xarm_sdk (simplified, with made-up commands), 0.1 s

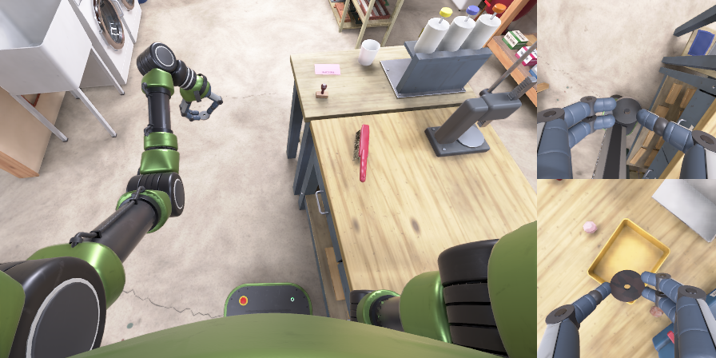R 50 -662 1007, -18 -24 -95, -82 57 1, 38, tips 0 -28 145, 12 28 146, -12 27 146. L 686 200 1139, 0 0 -100, 31 -95 0, 24, tips 0 20 128, 12 -21 131, -12 -21 131. Base. Camera 97 -3 1802, 46 -1 -89, -2 -100 0
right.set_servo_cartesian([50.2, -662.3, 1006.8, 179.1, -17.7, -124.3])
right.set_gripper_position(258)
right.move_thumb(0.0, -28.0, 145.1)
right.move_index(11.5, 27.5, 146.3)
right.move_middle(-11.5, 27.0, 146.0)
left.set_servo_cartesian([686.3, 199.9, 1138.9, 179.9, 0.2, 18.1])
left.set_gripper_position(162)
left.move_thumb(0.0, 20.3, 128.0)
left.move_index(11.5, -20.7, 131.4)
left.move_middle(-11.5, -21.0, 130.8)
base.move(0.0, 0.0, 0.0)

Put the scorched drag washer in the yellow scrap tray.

right.set_servo_cartesian([26.0, -689.3, 985.7, 178.8, -19.7, -126.0])
right.set_gripper_position(158)
right.move_thumb(0.0, -14.8, 142.0)
right.move_index(11.5, 16.3, 144.1)
right.move_middle(-11.5, 16.3, 143.2)
left.set_servo_cartesian([686.2, 199.6, 1139.2, 179.9, 0.2, 18.1])
left.set_gripper_position(61)
left.move_thumb(0.0, 11.7, 123.5)
left.move_index(11.5, -14.8, 128.5)
left.move_middle(-11.5, -13.6, 127.4)
